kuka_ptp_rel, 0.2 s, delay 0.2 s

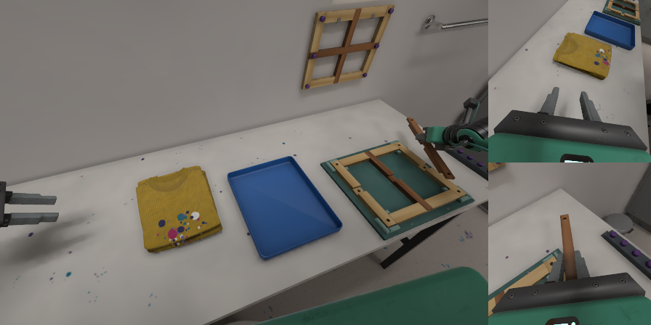R joints 93 93 -111 88 -116 27 34, 567 -756 79, 70 -26 -67, -35 -94 0, 21. L joints 48 88 -56 117 123 -50 125, 488 345 143, 27 -68 -68, -93 -37 1, 43. Torso joints 580. Base. Camera 131 -19 572, 67 -15 -72, -22 -97 0

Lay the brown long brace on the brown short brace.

R: PTP_REL {A1 -0.25, A2 -0.10, A3 0.08, A4 5.46, A5 -8.37, A6 9.58, A7 14.23}
R: GRIP(0.0)
